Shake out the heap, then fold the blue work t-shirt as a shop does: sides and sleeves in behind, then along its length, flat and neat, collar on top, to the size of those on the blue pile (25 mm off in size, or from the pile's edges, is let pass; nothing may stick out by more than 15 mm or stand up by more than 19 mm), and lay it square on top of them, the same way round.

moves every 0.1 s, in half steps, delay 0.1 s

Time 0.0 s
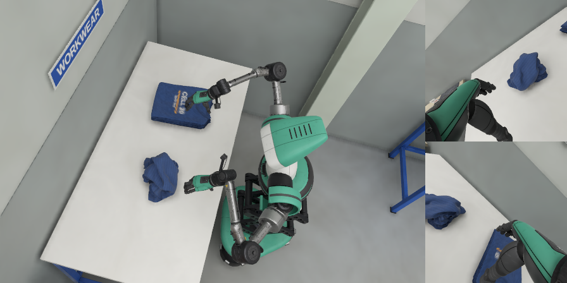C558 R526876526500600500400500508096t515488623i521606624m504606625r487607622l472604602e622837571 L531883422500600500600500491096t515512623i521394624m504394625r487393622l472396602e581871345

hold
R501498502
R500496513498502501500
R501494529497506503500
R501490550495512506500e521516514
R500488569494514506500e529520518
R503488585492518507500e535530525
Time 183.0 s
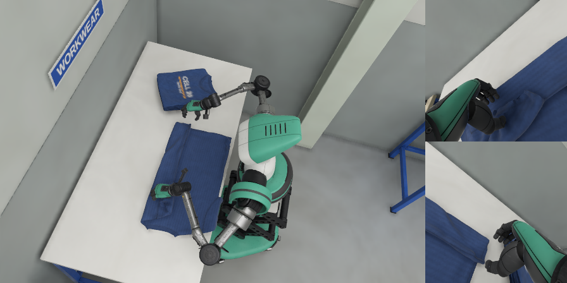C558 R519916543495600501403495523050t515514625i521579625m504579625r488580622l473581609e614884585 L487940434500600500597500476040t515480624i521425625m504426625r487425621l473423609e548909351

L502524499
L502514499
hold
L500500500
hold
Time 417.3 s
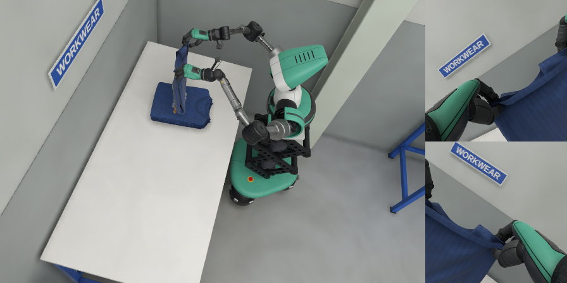C558 R506849613442582495418443505001t513543622i522558626m504560627r487551622l473552609e603862672 L500847561445582518581557487001t519457623i520441626m505443626r487449622l472447609e592846478

hold
hold
hold
hold
hold
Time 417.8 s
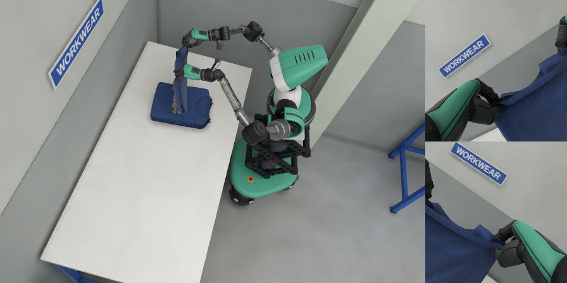C558 R506849612442582495418443505001t513543622i522558626m504560627r487551622l473552609e603862672 L500847560445582518581557487001t519457623i520441626m505443626r487449622l472447609e592846478

hold
hold
hold
hold
hold
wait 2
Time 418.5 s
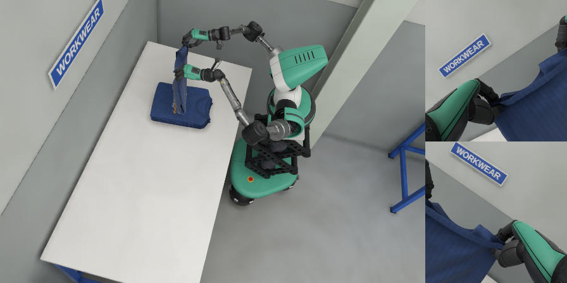C558 R506849612442582495418443504001t513543622i522558626m504560627r487551622l473552609e603862672 L500847560445582518581557487001t519457623i520441626m505443626r487449622l472447609e592846478

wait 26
R480500502 L478502503
R456502507501500502500 L456504505501500502500
R442506508 L442506508
R440506508499500503500 L442506508501500502500
R444504507499500504500 L444504507499500504500
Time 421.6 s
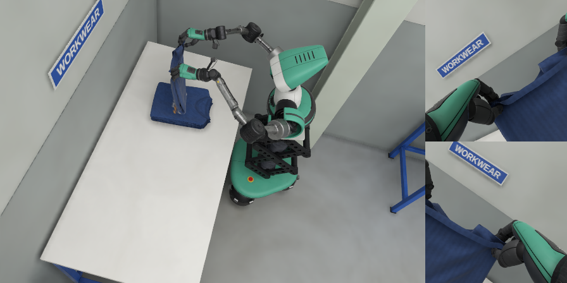C558 R499849613442581495418442504001t513543622i522558626m504560627r487551622l473552609e601863669 L493848561445581518581558487001t519457623i520441626m505443626r487449622l472447609e589847482

R446502508 L445504506e480504536
R448504508499502504500 L445506506501500504500e478504538
R450508507 L448508508501500504500e482506535
R454510506501500504500 L453512504
R459514504501500504500 L459514504
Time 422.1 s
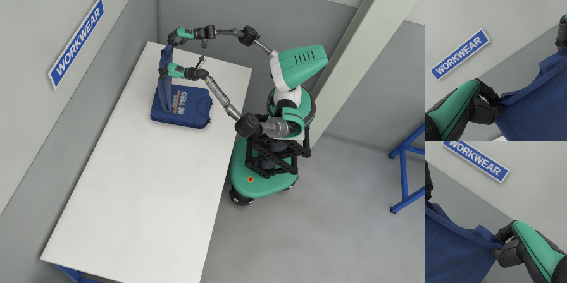C558 R485851615440580494420441505001t513543622i522558626m504560627r487551622l473552609e596864662 L479849563443580518579559487001t519457623i520441626m505443626r487449622l472447609e584848491

R464516505 L463516503501498504500
R468516504 L466518504
R470516505 L470520503
R474518504499500504500e495502491 L475518501501500502500
R482520503e494504495 L484518501
